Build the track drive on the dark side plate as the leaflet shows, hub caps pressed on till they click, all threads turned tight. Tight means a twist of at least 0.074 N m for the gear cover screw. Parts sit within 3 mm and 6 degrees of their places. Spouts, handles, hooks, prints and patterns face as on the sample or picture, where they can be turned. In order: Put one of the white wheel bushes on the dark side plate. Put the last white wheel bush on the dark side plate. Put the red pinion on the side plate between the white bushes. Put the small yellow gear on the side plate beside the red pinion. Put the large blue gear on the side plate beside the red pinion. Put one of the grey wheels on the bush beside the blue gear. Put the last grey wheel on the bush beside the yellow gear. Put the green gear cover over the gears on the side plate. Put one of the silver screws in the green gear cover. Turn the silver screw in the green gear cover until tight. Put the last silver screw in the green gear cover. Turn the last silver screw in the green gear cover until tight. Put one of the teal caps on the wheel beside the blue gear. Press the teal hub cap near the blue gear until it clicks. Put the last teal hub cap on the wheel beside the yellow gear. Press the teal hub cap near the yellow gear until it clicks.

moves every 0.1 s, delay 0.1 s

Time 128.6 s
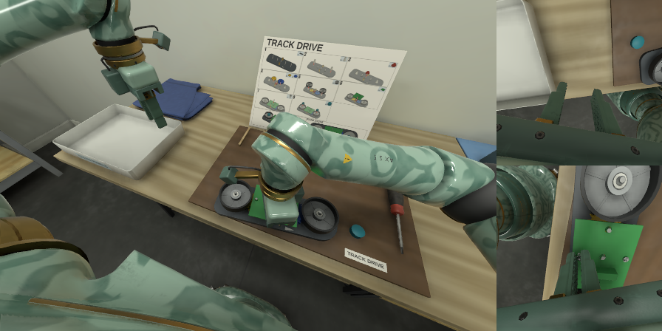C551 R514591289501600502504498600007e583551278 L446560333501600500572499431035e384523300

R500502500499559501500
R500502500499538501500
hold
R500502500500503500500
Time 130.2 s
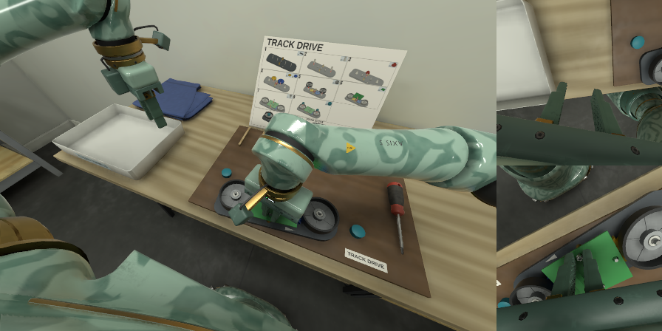C551 R514591288501600501412500548012e585540279 L446560333501600500572499431035e384523300

R500500500500438500500
R500500500500438500500
R500499499500438500500
R500499499500438500500
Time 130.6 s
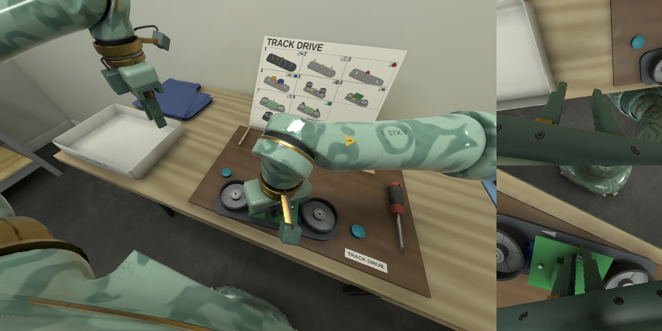C551 R514591289501600501407501462012e585532279 L446560333501600500572499431035e384523300

R500500499500438500500
R500500500500438500500
R500500500501438500500
R500499500500438500500
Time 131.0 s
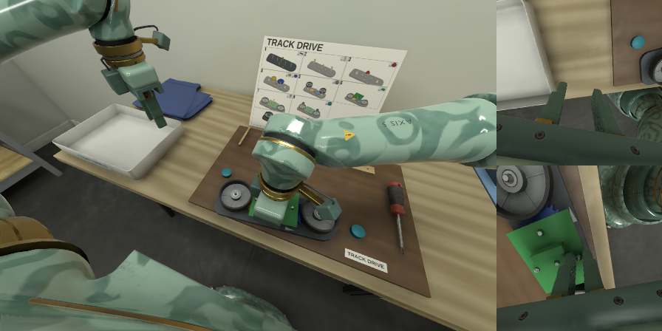C551 R514591289501600501471501404012e584525278 L446560333501600500572499431035e384523300

R500499499500438500500e497491499
R500499499500438500500
R500500499500438500500
R500500500500438500500
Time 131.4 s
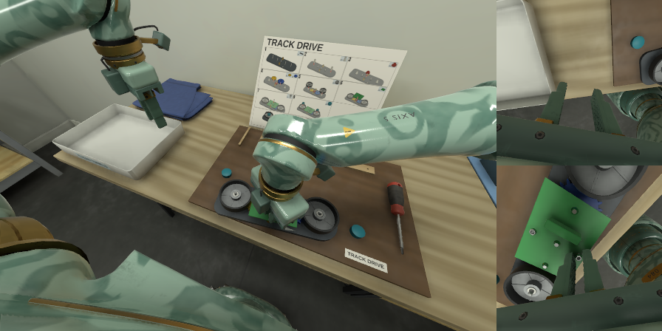C551 R514591288500600501557501418012e583520278 L446560333501600500572499431035e384523300

R500500500500438499500
R500499500500438499500
R500499499500438500500
R500499499500438500500
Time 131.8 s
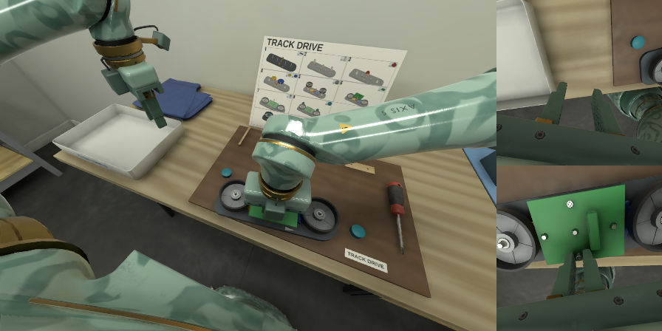C551 R514591289501600501600499492012e581515277 L446560333501600500572499431035e384523300

R501500499500438500500
R500500500500441499500
R500500500500462500500
hold
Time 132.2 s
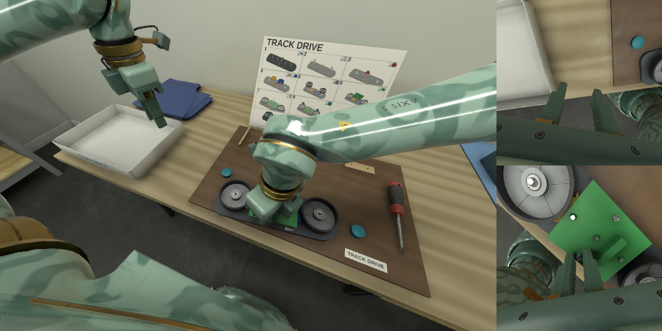C551 R513591289501600501572499569012e580511276 L446560333501600500572499431035e384523300

R500499499500498500500
hold
R500499500500504500488
R500500500500525500500
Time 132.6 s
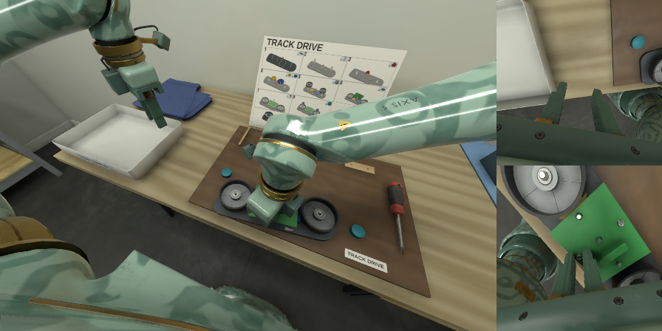C551 R514591288500600501569499573012e580511276 L446560333501600500572499431035e384523300

R500499500500547500500
R500499500500559500500
R500499500500561500500e505511502
R500499500500561500500
